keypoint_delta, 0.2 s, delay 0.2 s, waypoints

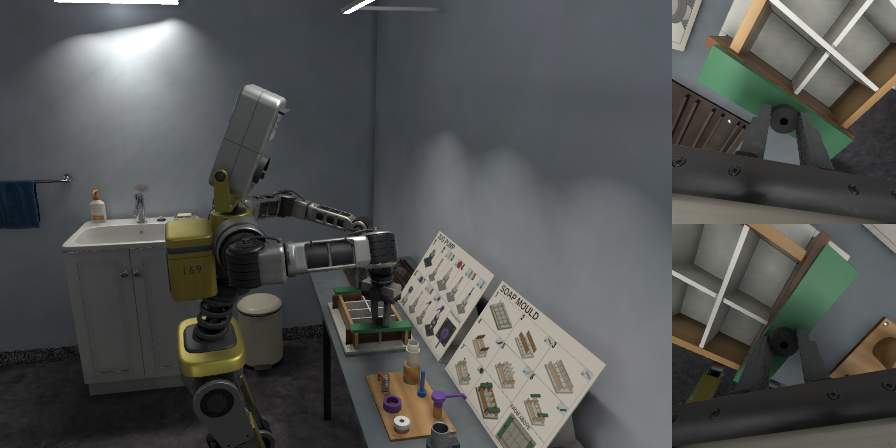R 133 721 1373, 0 100 0, 81 0 -59, 29. L 85 720 1646, 0 100 0, -84 0 -54, 29. Base. Camera 1620, 0 29 96, 100 0 0

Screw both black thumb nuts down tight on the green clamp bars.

R501499500537500493460500510 L500499501522501532479501469
